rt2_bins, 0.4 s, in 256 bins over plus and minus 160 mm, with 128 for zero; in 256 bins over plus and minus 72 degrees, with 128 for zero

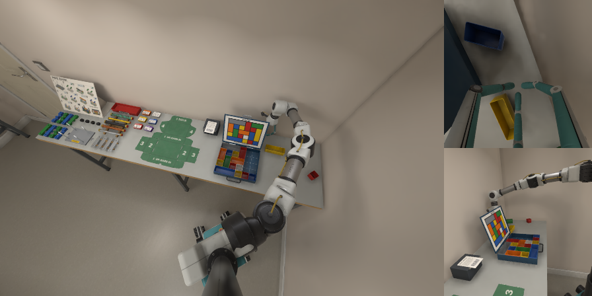R 540 -650 941, 2 8 -100, -3 -100 -8, 18, tips 0 -16 199, 13 8 199, -13 8 199. Base. Head -25 60. Camera 37 -42 1981, 45 -21 -87, -43 -90 -1

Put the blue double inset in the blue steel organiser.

0 166 175 127 133 123 147 228 128 128 128 128 128 128 128 128 128 128 128 128 128 128
